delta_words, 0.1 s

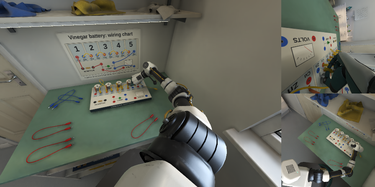R -54 547 647, -37 79 49, -78 3 -63, 1, tips 19 35 106, 18 57 108, 6 45 62, -10 43 56, -22 42 51. Base. Head -50 45. Camera 1483, 1 72 70, 100 -1 0

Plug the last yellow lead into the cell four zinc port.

R left 7 down 6 away 6 tipaway 4 ccw 5 tipleft 5 close 1t500507497i501493496m500500500r500500500l500500500 B500500500
